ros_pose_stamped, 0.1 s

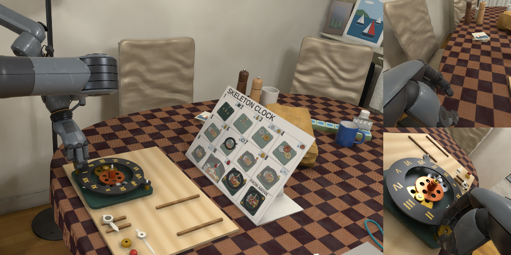R 401 -98 65, 2 -2 -100, 5 -100 2, 14, tips 16 32 123, 25 62 125, 6 62 124, -13 41 58. L 496 168 175, 18 -51 -84, -87 -48 11, 13, tips 16 -26 123, 25 -67 125, 6 -43 74, -13 -40 67. Base. Camera -12 -1092 736, 59 68 -44, 79 -61 11
right_pose: {position: {x: 0.4005, y: -0.0981, z: 0.0653}, orientation: {x: 1.000, y: 0.025, z: 0.009, w: 0.009}}
right_gripper: {position: 0.0140}
right_thumb: {thumb_x: 0.0156, thumb_y: 0.0315, thumb_z: 0.1228}
right_index: {index_x: 0.0248, index_y: 0.0617, index_z: 0.1246}
right_middle: {middle_x: 0.0056, middle_y: 0.0623, middle_z: 0.1244}
right_ring: {ring_x: -0.0134, ring_y: 0.0409, ring_z: 0.0575}
left_pose: {position: {x: 0.4962, y: 0.1676, z: 0.1749}, orientation: {x: 0.835, y: -0.474, z: 0.211, w: 0.184}}
left_gripper: {position: 0.0129}
left_thumb: {thumb_x: 0.0163, thumb_y: -0.0256, thumb_z: 0.1234}
left_index: {index_x: 0.0253, index_y: -0.0669, index_z: 0.1250}
left_middle: {middle_x: 0.0056, middle_y: -0.0433, middle_z: 0.0744}
left_ring: {ring_x: -0.0131, ring_y: -0.0403, ring_z: 0.0667}
base: {forward: 0.0000, left: 0.0000, turn_left: 0.000}

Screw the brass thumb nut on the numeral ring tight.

right_pose: {position: {x: 0.4019, y: -0.0985, z: 0.0662}, orientation: {x: 0.978, y: -0.209, z: 0.009, w: 0.006}}
right_gripper: {position: 0.0000}
right_thumb: {thumb_x: 0.0220, thumb_y: 0.0633, thumb_z: 0.1088}
right_index: {index_x: 0.0238, index_y: 0.0448, index_z: 0.1173}
right_middle: {middle_x: 0.0056, middle_y: 0.0453, middle_z: 0.1162}
right_ring: {ring_x: -0.0132, ring_y: 0.0410, ring_z: 0.0573}
left_pose: {position: {x: 0.4959, y: 0.1675, z: 0.1752}, orientation: {x: 0.835, y: -0.474, z: 0.211, w: 0.184}}
left_gripper: {position: 0.0135}
left_thumb: {thumb_x: 0.0164, thumb_y: -0.0255, thumb_z: 0.1235}
left_index: {index_x: 0.0247, index_y: -0.0670, index_z: 0.1250}
left_middle: {middle_x: 0.0056, middle_y: -0.0433, middle_z: 0.0745}
left_ring: {ring_x: -0.0131, ring_y: -0.0403, ring_z: 0.0668}
base: {forward: -0.0002, left: 0.0000, turn_left: 0.000}
